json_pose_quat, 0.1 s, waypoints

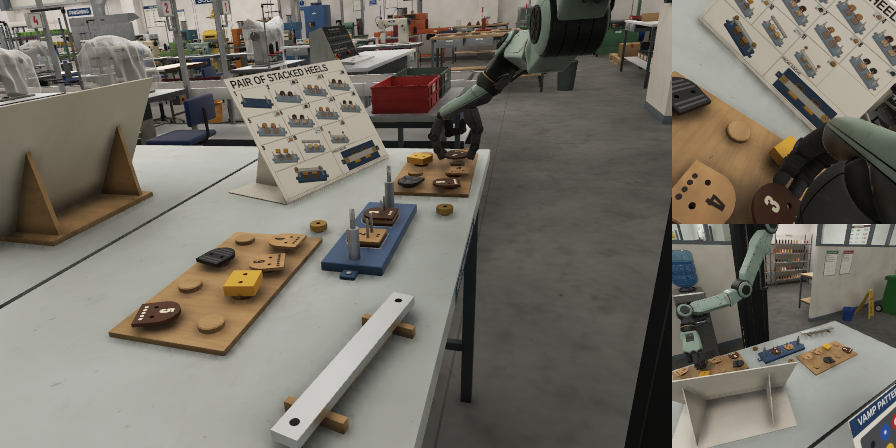R 189 -580 46, 0 0 -100, 93 -35 0, 49, tips 20 22 149, 31 90 150, 8 89 150, -13 49 75. Base. Camera 370 649 368, 10 -92 -38, -99 -7 -7
{"arm": {"position": [0.189, -0.580, 0.046], "rotation": [0.001, 0.823, 0.568, -0.002], "gripper": 0.049, "thumb": [0.020, 0.022, 0.149], "index": [0.031, 0.090, 0.150], "middle": [0.008, 0.089, 0.150], "ring": [-0.013, 0.049, 0.075]}, "base": [0.000, 0.000, 0.000]}

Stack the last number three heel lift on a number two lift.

{"arm": {"position": [0.199, -0.548, 0.067], "rotation": [0.001, 0.864, 0.504, -0.002], "gripper": 0.035, "thumb": [0.021, 0.037, 0.147], "index": [0.030, 0.083, 0.149], "middle": [0.008, 0.081, 0.148], "ring": [-0.013, 0.050, 0.071]}}
